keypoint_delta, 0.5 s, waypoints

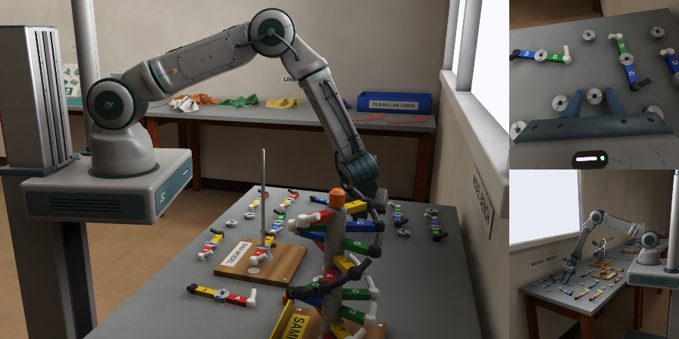R 288 456 1103, 26 77 59, 92 -1 -39, 43. Base. Camera 1253, 0 28 96, 100 1 0

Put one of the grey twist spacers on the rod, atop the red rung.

R500500500539499483460500517 B500500499
